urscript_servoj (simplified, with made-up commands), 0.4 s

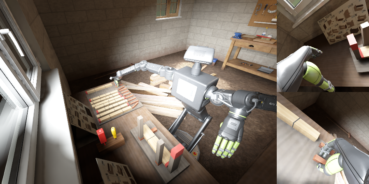R joints 85 83 -115 50 71 -53 78, 305 -818 34, 0 1 -100, -9 -100 -1, 23, tips 15 28 124, 24 65 125, 7 66 125, -10 40 66, -21 39 60. L joints 8 110 23 117 95 -81 48, 385 381 362, 0 0 -100, -97 -26 0, 96, tips 15 12 123, 21 -106 124, 4 -106 125, -13 -107 122, -28 -104 102. Torso joints 411. Base. Camera 860 440 896, -46 -66 -59, -81 59 -3
right: servoj([1.4868, 1.4548, -2.0018, 0.8691, 1.2312, -0.9279, 1.3587])
right: rq_move(194)
right: set_thumb([0.015, 0.028, 0.124])
right: set_index([0.024, 0.065, 0.125])
right: set_middle([0.007, 0.066, 0.125])
right: set_ring([-0.010, 0.040, 0.066])
right: set_little([-0.021, 0.039, 0.060])
left: servoj([0.1355, 1.9173, 0.3964, 2.0485, 1.6624, -1.4196, 0.8343])
left: rq_move(0)
left: set_thumb([0.015, 0.012, 0.123])
left: set_index([0.021, -0.106, 0.124])
left: set_middle([0.004, -0.106, 0.125])
left: set_ring([-0.013, -0.107, 0.122])
left: set_little([-0.028, -0.104, 0.102])
set_torso([0.411])
set_base([0.000, 0.000, 0.0000])

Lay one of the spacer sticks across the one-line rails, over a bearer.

right: servoj([1.4744, 1.4498, -2.0051, 0.8636, 1.2389, -0.9172, 1.3635])
right: rq_move(208)
right: set_thumb([0.015, 0.033, 0.124])
right: set_index([0.024, 0.061, 0.125])
right: set_middle([0.007, 0.061, 0.125])
right: set_little([-0.021, 0.038, 0.059])
set_base([0.000, 0.000, 0.0001])
